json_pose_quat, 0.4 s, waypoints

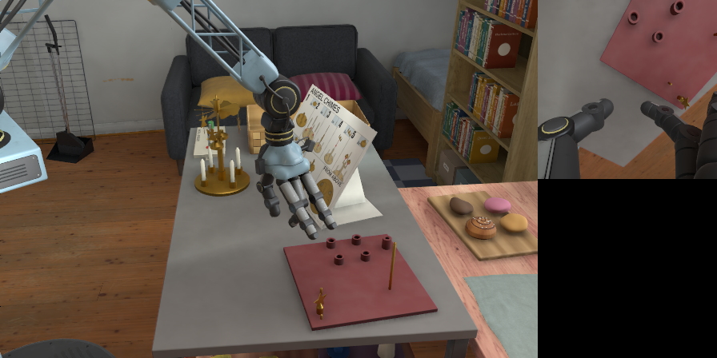R 571 -473 163, 1 -6 -100, 3 -100 6, 38, tips 0 -32 176, 30 119 162, 0 30 178, -30 125 157. Camera -62 -1254 798, 53 70 -48, 79 -61 -2
{"arm": {"position": [0.571, -0.473, 0.163], "rotation": [0.032, 0.999, 0.017, 0.002], "gripper": 0.038, "thumb": [0.000, -0.032, 0.176], "index": [0.030, 0.119, 0.162], "middle": [0.000, 0.030, 0.178], "ring": [-0.030, 0.125, 0.157]}}

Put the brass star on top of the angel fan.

{"arm": {"position": [0.530, -0.623, 0.106], "rotation": [0.032, 0.999, 0.006, 0.000], "gripper": 0.039, "thumb": [0.000, -0.032, 0.175], "index": [0.030, 0.124, 0.156], "ring": [-0.030, 0.124, 0.157]}}
